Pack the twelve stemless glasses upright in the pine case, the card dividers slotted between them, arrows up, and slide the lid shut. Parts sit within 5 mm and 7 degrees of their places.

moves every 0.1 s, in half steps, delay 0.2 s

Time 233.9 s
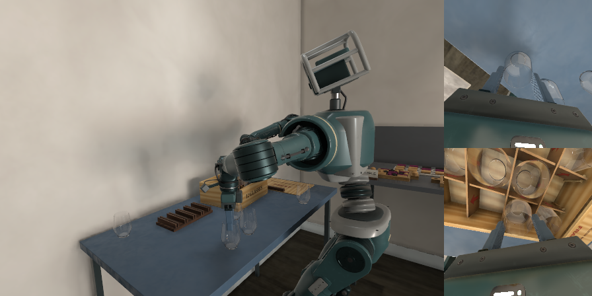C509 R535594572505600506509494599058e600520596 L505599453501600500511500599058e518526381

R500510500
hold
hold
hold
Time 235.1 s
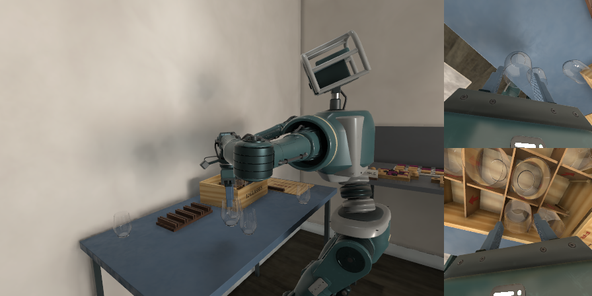C509 R536595572501600501509499600064e604522598 L506577458501600501511499599058e517525382

R531460522e539480516 L518466601503500498500
R554470539e559480523 L519480606503500498500
R571482552 L523492608503500498500
R576488556 L521494609503500498500
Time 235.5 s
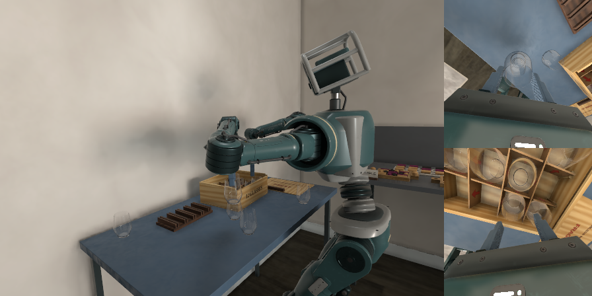C509 R539586575500600501509499600064e608517600 L509567475502600502510498599058e501525400

R575494554 L519494610503500498500
R567494550 L520494607506500498500
R550496537 L520496607
R532498523 L519496606503500498500
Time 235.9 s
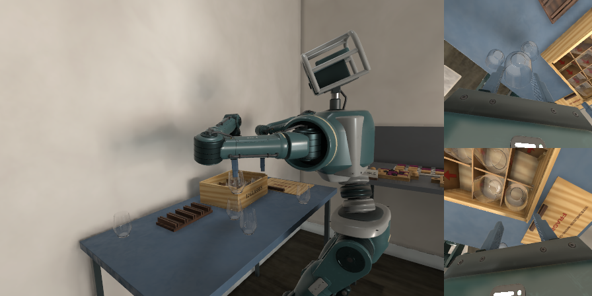C509 R556583587500600500509500600064e626516605 L514565501505600504510496599058e490525425

R516500511 L518494608503500498500e502488603
L518494608506500498500
R500500500 L520494607
R500500500 L519498606503500498500
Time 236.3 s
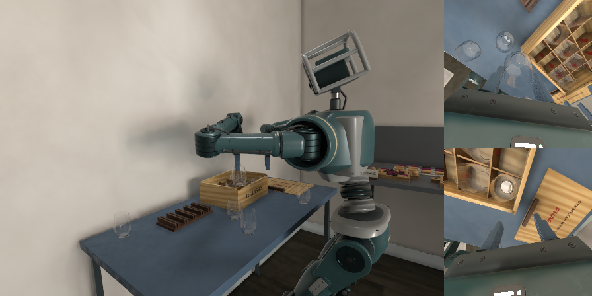C509 R562582592500600500509500600064e635516607 L518564525506600506510493599058e488524449

L519502606503500498500
L518508601506500498500
L514518576
L506526548
